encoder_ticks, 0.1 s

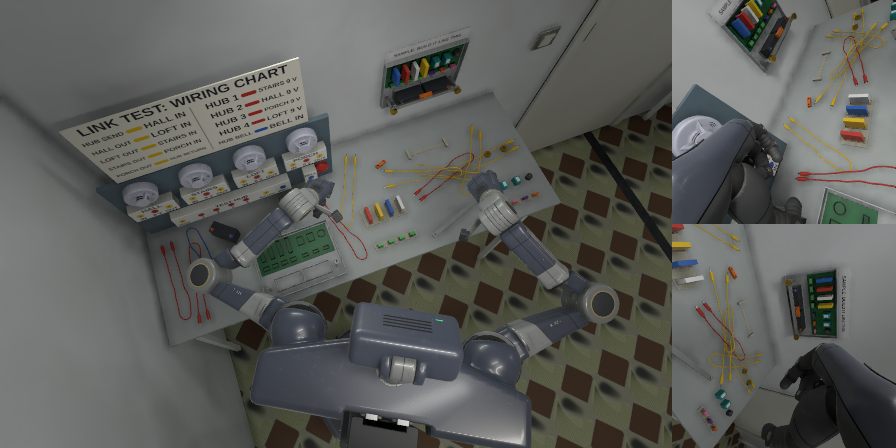R joints 50 92 -68 105 58 -83 -4, 552 -232 388, 35 -54 -77, 76 65 -10, 29, tips 15 13 125, 15 72 126, 6 44 74, -10 40 66, -21 39 60. L joints 65 78 -74 109 68 -76 27, 492 233 288, -1 0 -100, -97 26 1, 28, tips 16 -14 112, 17 -70 108, 6 -43 74, -10 -40 66, -21 -39 60. Torso joints 694. Base. Camera -10 81 1474, 35 8 -93, 16 -99 -3
2612,3094,1270,3239,2703,1099,2000,29,15,13,125,15,72,126,6,44,74,-10,40,66,-21,39,60,2784,2941,1205,3293,2820,1187,2354,28,16,-14,112,17,-70,108,6,-43,74,-10,-40,66,-21,-39,60,694,0,0,2048

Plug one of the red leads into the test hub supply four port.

2641,3089,1226,3285,2671,1160,1862,19,15,23,125,15,69,126,6,44,74,-10,40,66,-21,39,61,2784,2878,1157,3207,2793,1266,2222,18,17,-23,106,18,-65,108,6,-43,74,-10,-40,66,-21,-39,59,694,0,0,2048
